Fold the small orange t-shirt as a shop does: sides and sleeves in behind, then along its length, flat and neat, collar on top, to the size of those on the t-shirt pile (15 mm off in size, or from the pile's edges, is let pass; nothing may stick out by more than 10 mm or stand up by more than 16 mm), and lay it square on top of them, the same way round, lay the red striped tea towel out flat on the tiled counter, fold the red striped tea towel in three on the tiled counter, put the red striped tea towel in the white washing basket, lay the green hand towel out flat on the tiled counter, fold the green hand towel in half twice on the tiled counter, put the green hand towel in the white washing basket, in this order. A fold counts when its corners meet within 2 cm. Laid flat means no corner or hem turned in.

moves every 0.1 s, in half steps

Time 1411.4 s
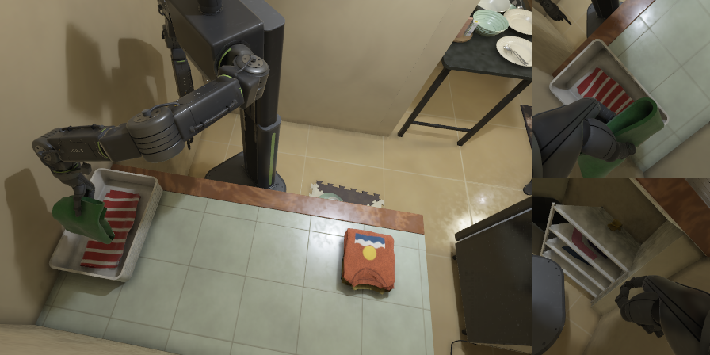C562 R407816469500600500479500402000t528566579i524592602m504534554r491531550l481531546e407706525 L375693323488551415493414449009t514472606i517450606m504451606r490443602l474408583e445626341

hold
hold
hold
hold
hold
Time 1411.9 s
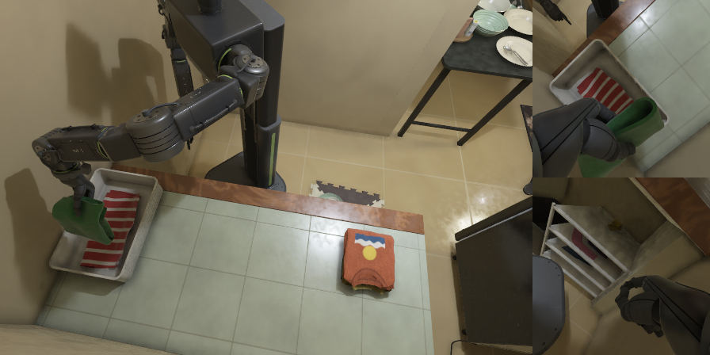C562 R407816469500600500479500402000t528566579i524592602m504534554r491531550l481531546e407706525 L375693323488551415493414449009t514472606i517450606m504451606r490443602l474408583e445626341

hold
hold
hold
hold
hold
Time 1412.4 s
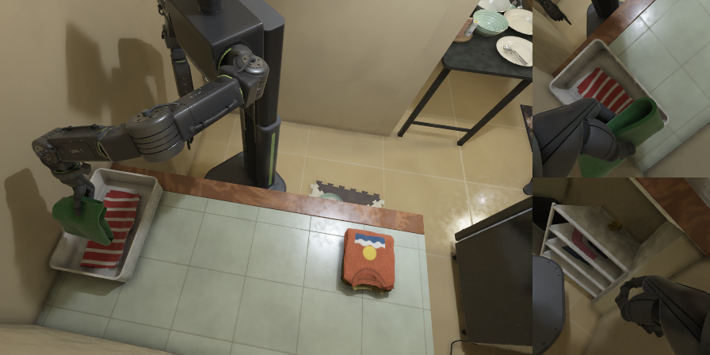C562 R407816469500600500479500402000t528566579i524592602m504534554r491531550l481531546e407706525 L375693323488551415493414449009t514472606i517450606m504451606r490443602l474408583e445626341

hold
hold
hold
hold
hold
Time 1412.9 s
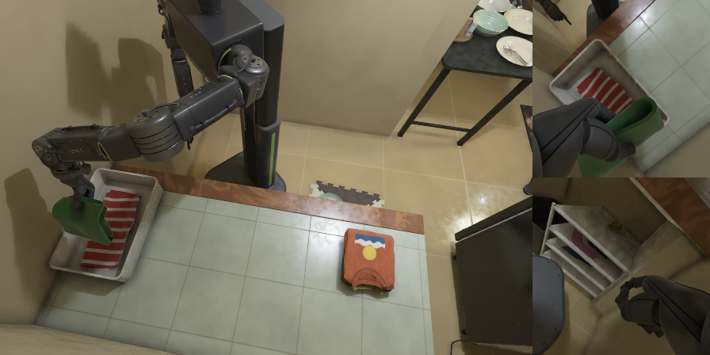C562 R407816469500600500479500402000t528566579i524592602m504534554r491531550l481531546e407706525 L375693323488551415493414449009t514472606i517450606m504451606r490443602l474408583e445626341

hold
hold
Ll502507504
Ll501512507
Ll500511506
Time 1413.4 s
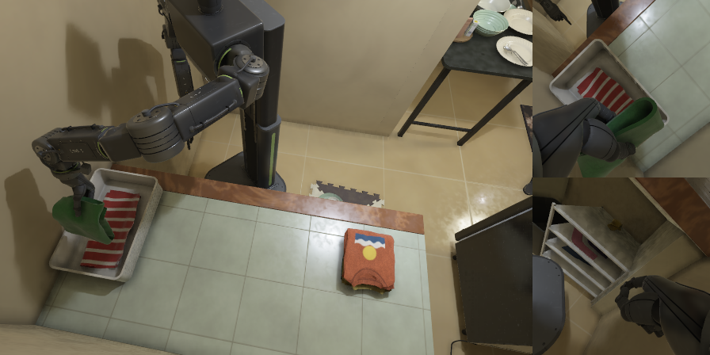C562 R407816469500600500479500402000t528566579i524592602m504534554r491531550l481531546e407706525 L375693323488551415493414449009t514472606i517450606m504451606r490443602l476418589e445626341

hold
hold
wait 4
L499506497
L494512493502498501500
L491520490502496501500
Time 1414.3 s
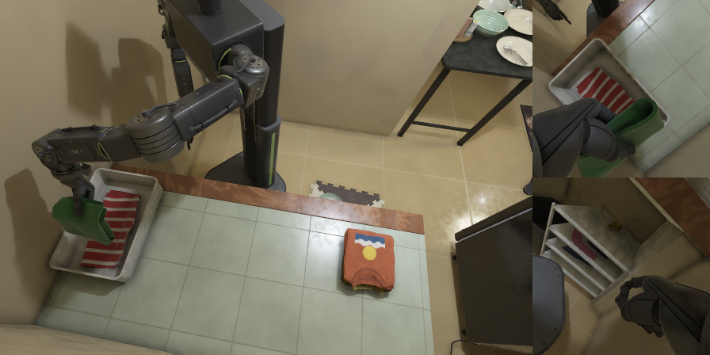C562 R407816469500600500479500402000t528566579i524592602m504534554r491531550l481531546e407706525 L374694322488552415493414449009t514472606i517450606m504451606r490443602l475422591e444627341

L488522488502496501500
L488526486503496499500
L487528486503496499500
L488530486504496500500
L488532486504496502500
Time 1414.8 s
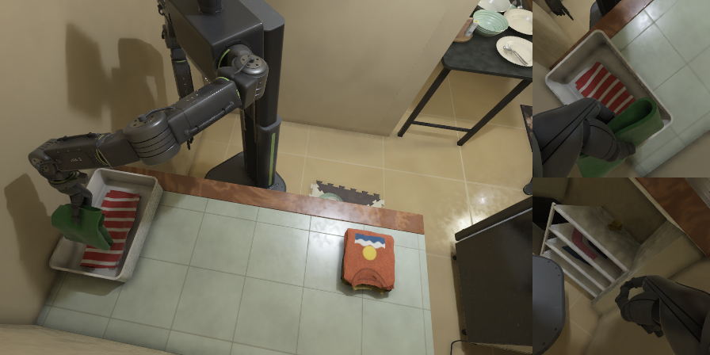C562 R407816469500600500479500402000t528566579i524592602m504534554r491531550l481531546e407706525 L371700319491554416494416447009t514472606i517450606m504451606r490443602l475422591e440633343

L489534485504496502500
L489534485502494501500
L491534485502494501500
L490532487502496501500
L492530488502496501500
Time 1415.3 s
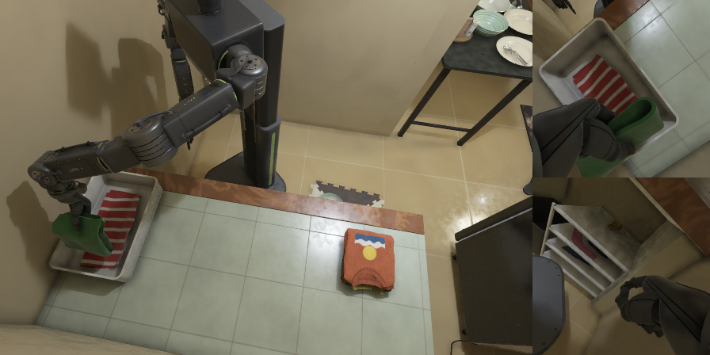C562 R407816469500600500479500402000t528566579i524592602m504534554r491531550l481531546e407706525 L369707316495555417496417445009t514472606i517450606m504451606r490443602l475422591e437640346

L494530489502496501500
L498528490502496501500
L497524492502498501500
L500516496502498501500
L501506498
